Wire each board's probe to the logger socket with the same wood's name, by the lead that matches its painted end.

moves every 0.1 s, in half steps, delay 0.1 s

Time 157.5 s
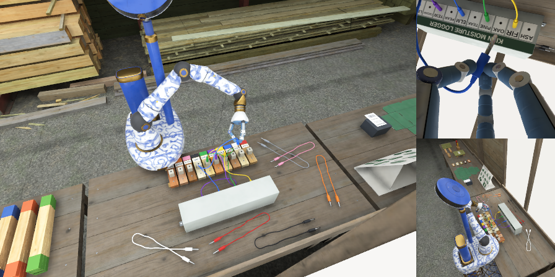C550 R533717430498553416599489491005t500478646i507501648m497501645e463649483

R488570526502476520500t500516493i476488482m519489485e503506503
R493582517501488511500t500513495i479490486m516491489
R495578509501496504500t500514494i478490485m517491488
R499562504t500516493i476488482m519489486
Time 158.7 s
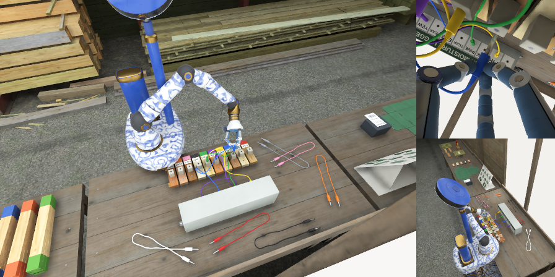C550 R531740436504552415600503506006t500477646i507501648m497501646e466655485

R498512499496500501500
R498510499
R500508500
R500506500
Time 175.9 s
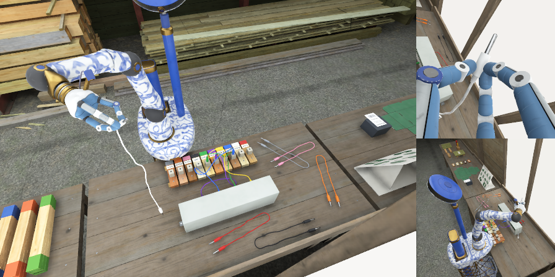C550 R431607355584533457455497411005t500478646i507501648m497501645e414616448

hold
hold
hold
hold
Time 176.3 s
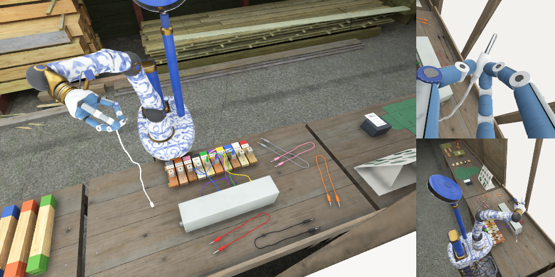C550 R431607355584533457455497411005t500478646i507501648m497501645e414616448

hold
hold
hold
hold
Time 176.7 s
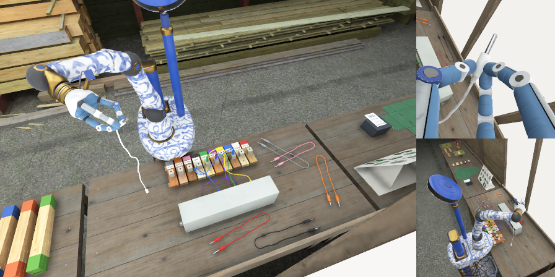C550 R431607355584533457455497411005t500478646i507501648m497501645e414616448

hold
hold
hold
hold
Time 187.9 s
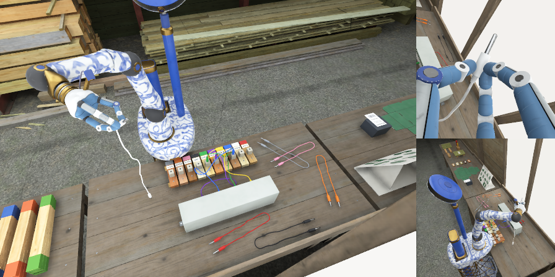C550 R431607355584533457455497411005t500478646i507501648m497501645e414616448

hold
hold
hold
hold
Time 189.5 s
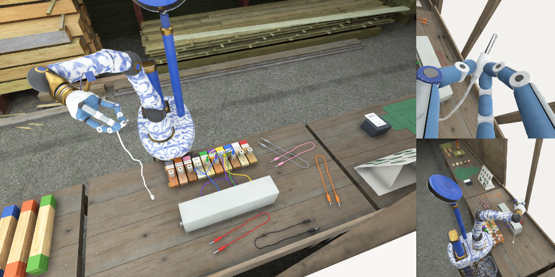C550 R431609355584533457455497411005t500478646i507501648m497501645e415616449

R510608503509498505500
R515614505516498509500
R522614504523498513500
R531610507528496517500
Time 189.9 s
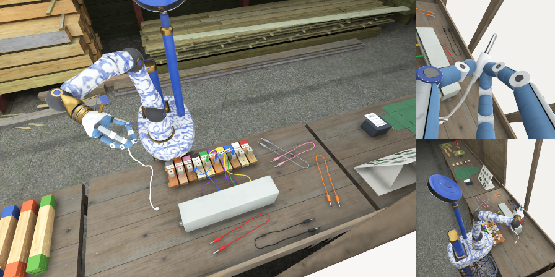C550 R433631356583538460456501410005t500478646i507501648m497501645e416615454

R539608510532496520500
R551602511533496522500
R563594513533496522500
R573588516531498522500
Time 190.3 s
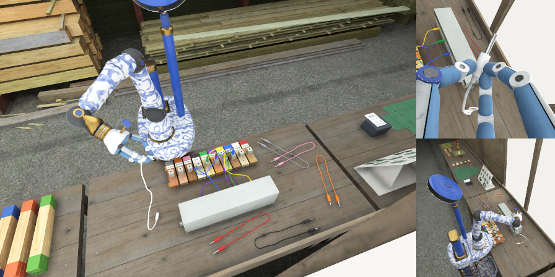C550 R441656358578557473458515411005t500478646i507501648m497501645e417615452

R578584517529498521500
R583578521525496520500
R587574522521496519500
R589572523519498518500
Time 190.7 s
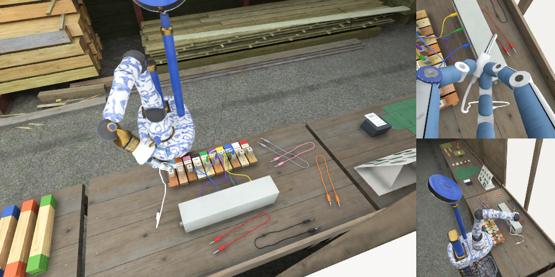C550 R458675363568572489456528414005t500478646i507501648m497501645e420616449

R591568523518500518500
R593566524516498517500
R593566524516498517500
R595566525515500519500
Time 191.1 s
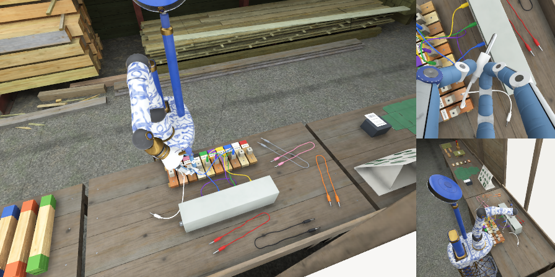C550 R478691368557582501453533418005t500478646i507501648m497501645e426617444

R594566526516500522500
R593566532517500528500
R591566538514502536500
R589564544504506537500
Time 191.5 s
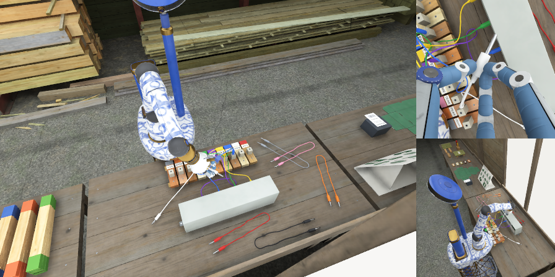C550 R499707375542590512448535422005t500478646i507501648m497501645e436622434

R590564548493512536500
R587564551483516528500
R586564553475520522500
R586564555466524517500
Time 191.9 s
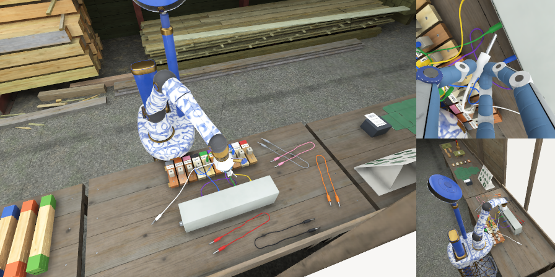C550 R518722385518598507435517426005t500478646i507501648m497501645e453628432

R586564555459528513500
R584562553456530508500
R581562550453532503500
R575560548450534499500
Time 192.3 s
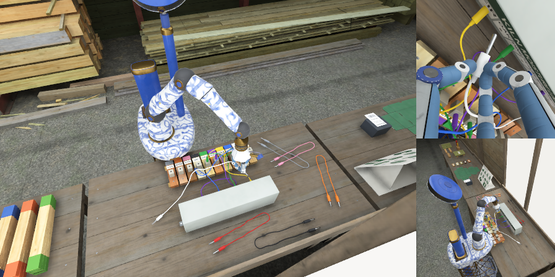C550 R536736396505597478420491440005t500478646i507501648m497501645e472635446

R571558542453532496500
R560558524466522496500
R543556503480512496500
R525546487492506498500
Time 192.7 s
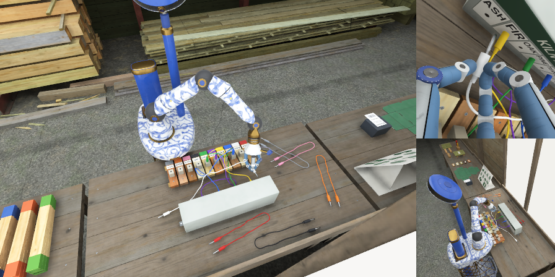C550 R552749405498586448410476464005t500478646i507501648m497501645e491652466

R512532483
R503516489t500516493i475488482m519489485
R499504496t500513495i478491486m516491489
hold
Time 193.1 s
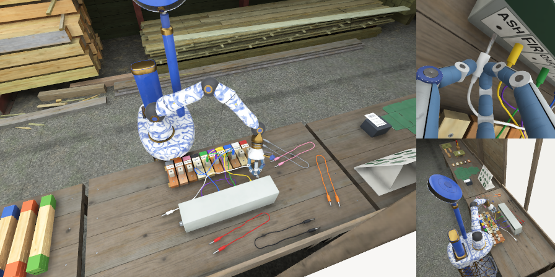C550 R556757402497584446409476467006t500478646i507501648m497501645e496661466

hold
Rt500513494
R500500500
R501500496500502500500
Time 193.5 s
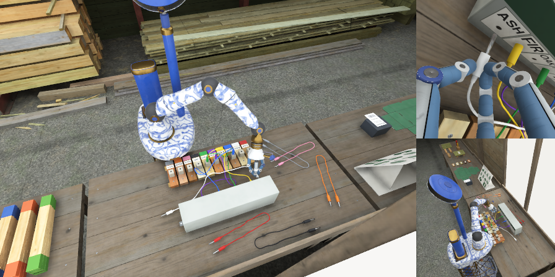C550 R555757402498584446409476467006t500478646i507501648m497502646e496660466

R504500493500506500500
R505500489500506500500
R504500487
R502500486
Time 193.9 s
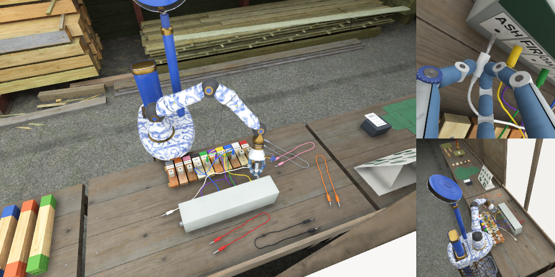C550 R556757401496584446408476470006t500478646i507501648m497502646e497662465

R503500490
R502500494
hold
R500498500
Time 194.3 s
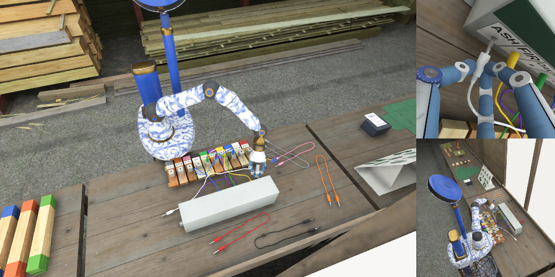C550 R557757399496584446408476470006t500478646i507502648m497502646e497663463

R500498500
hold
hold
R502500494t500520490i470486476m524486480
R504500487t500522489i468484473m526485477
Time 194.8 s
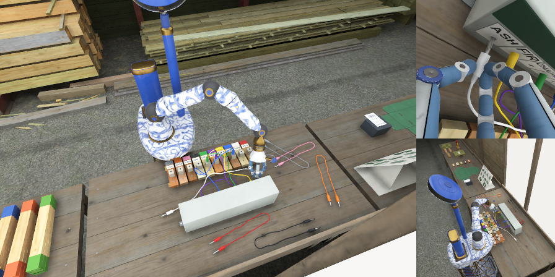C550 R557757398496584446408476470006t500478646i507502648m497502646e497663463

R503500482t500523488i467484472m527484476
R504498478
R504500478t500525486i465482468m530483472
R504502478t500528484i462481463m533481467
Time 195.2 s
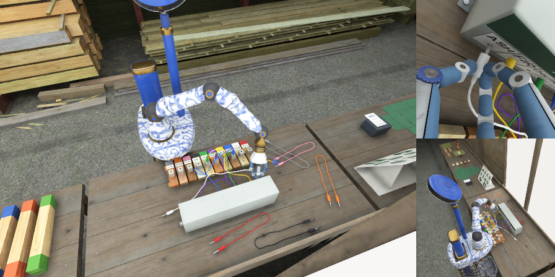C550 R558757396496584446408476470005t500479646i507501648m497502646e497664461

R503500478t500531481i460479458m535480462
R503502476
R502502480
hold
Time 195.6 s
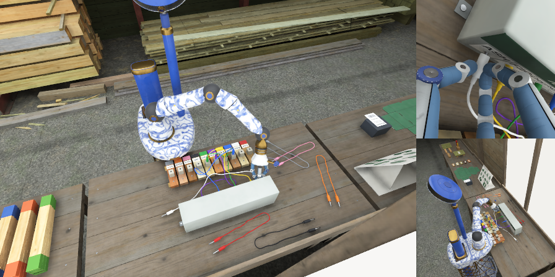C550 R559757393496584446408476470004t500479645i506501648m497501645e498665459

hold
hold
R498502485
hold
R498502493
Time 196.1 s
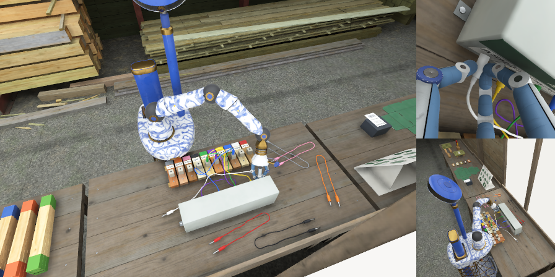C550 R559757393496584446408476470004t500479645i506501648m497501645e498666458

R498500501
R497500503
R498500501
hold
hold
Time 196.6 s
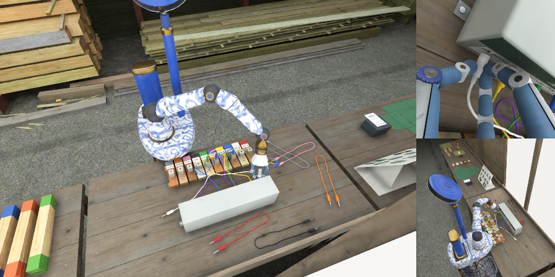C550 R559757393496584446407476470004t500479645i506501648m497501645e498665459

Rt500495499i488496491m506497495
Rt500484498i504505499m492505501
Rt500486497
Rt500483498
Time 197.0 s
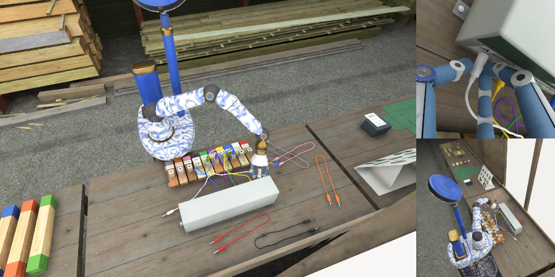C550 R558757393496584446408476470014t500470644i508502647m494502645e498665459

Rt500491501m497502501
R500500500t500497503
hold
Rt500502502
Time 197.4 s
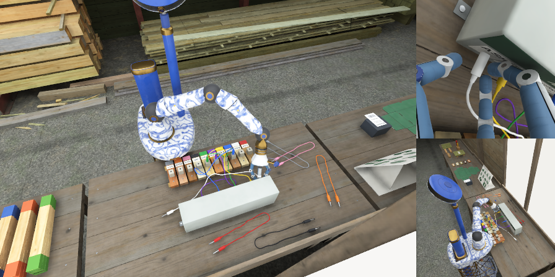C550 R559757393496584446408476470027t500459645i510506647m490506646e498665459

hold
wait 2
R497478510501494504500
R494458519503484511500
R488450519505466525500
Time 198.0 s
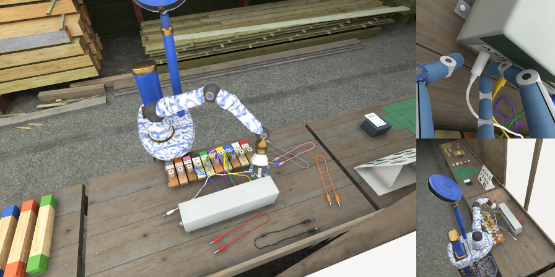C550 R559755394496584446408475468026t500460646i510506647m490506646e497664460

R484450512506450535500
R480456504509444540500
R479460500508442542500
R477466493510440543500
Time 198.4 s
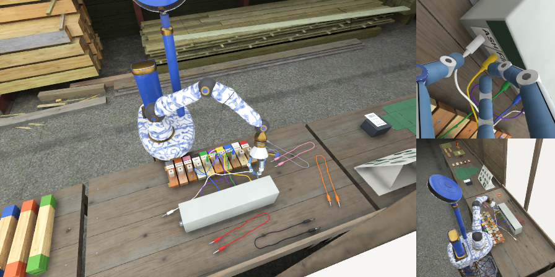C550 R555745397494585448432458439026t500460646i510506647m490506646e492655458

R471470491511440541500
R464474487511440539500
R457478485511440539500
R447482482511440539500
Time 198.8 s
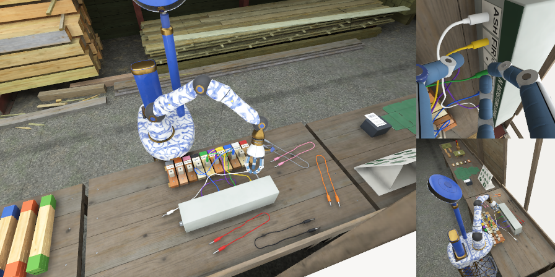C550 R549738395491586450482449416026t500460646i510506647m490506646e487648453

R439486480514440538500
R434490478514440538500
R428492476514438538500
R422494476514438538500
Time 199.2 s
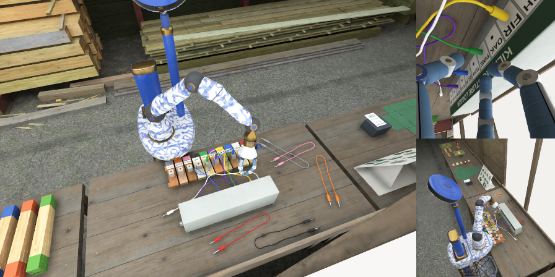C550 R536735391489588453535459416026t500460646i510506647m490506646e478640448

R414496472514438536500
R413498471514440536500
R411500471514440536500
R411500471517438534500
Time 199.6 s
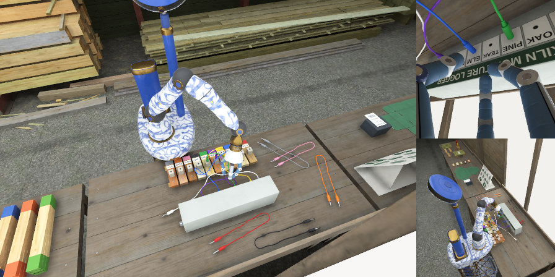C550 R518734385487589456579482441026t500460646i510506647m490506646e467632443

R411498471517438534500
R413498471517438534500
R413500471517438534500
R409500470517436532500
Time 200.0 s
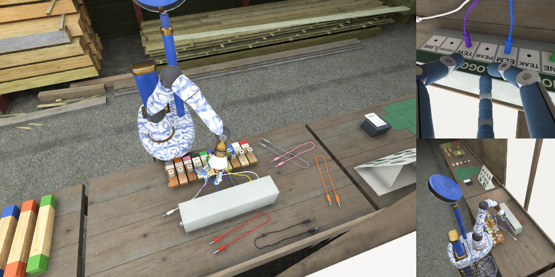C550 R498734378484590459598510484026t500460646i510506647m490506646e456627439

R409500470518436531500
R409498470518436531500
R411498471517436532500
R411502471518436531500
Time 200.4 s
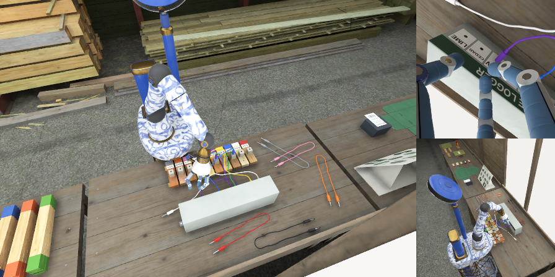C550 R478734371482591462589532534026t500460646i510506647m490506646e445623436

R414504472520436529500
R420508474520436529500
R426512475519436529500
R434518478519436529500
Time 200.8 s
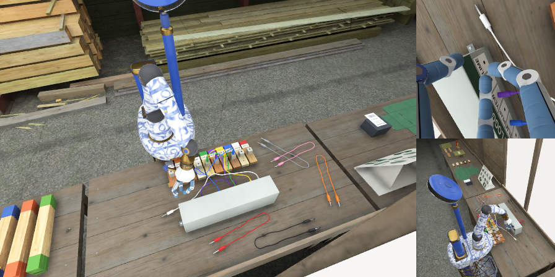C550 R459735365479592466553540575026t500460646i510506647m490506646e437622433

R441524482521436527500
R450532485521436527500
R460540486522434525500
R472548489522434525500
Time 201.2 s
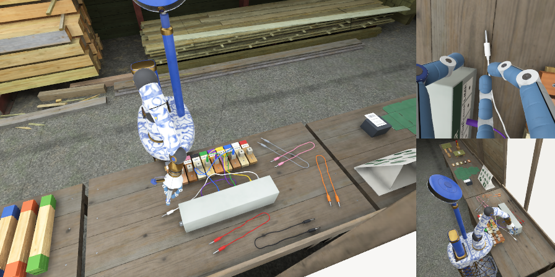C550 R446741361476592469503533594026t500460646i510506647m490506646e433624428

R480552492522438523500
R491554495516454517500
R501554498509470511500
R510546501505484506500
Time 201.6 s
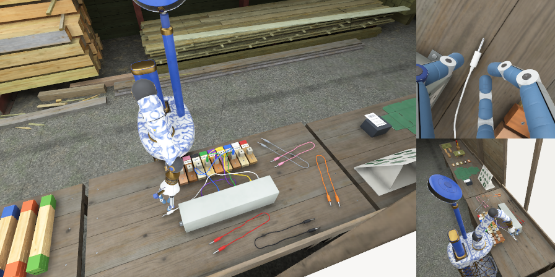C550 R441752358473592472457515589026t500460646i510506647m490506646e433629418

R514534502
R510516501
hold
R500500500
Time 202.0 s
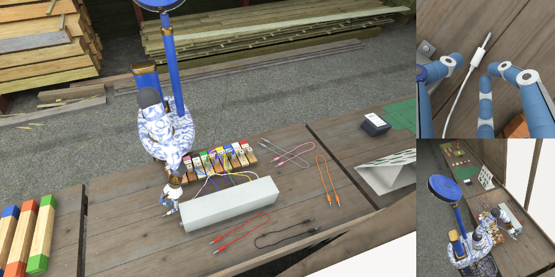C550 R443760359473592472450512586026t500460646i510506647m490506646e436634413

hold
Rt500508500
hold
hold
hold
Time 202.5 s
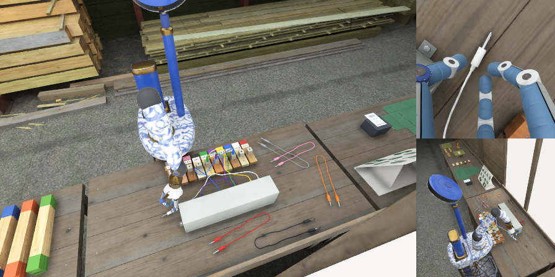C550 R443760359473592472451512586022t500466646i510506647m490506646e436634413

hold
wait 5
R497510497501502498500
R496520493499504496500
R497524491499502496500
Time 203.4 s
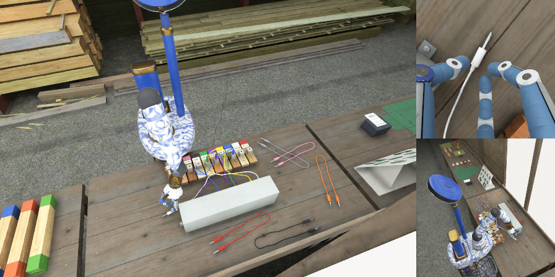C550 R443761358473592472451512586021t500468646i510506647m490506646e436634412

R497524495501502496500
R498520499
R500512500
R500506500
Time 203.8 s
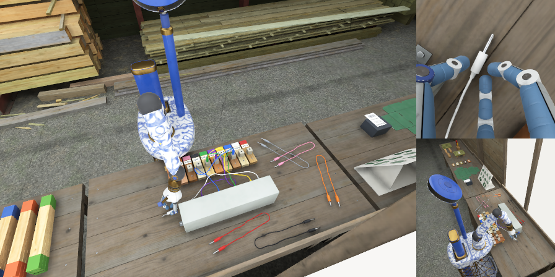C550 R442766357475593473453513587021t500468646i510506647m490506646e437637409

hold
hold
hold
R500502500498498499500t500505500i495497500m504498500
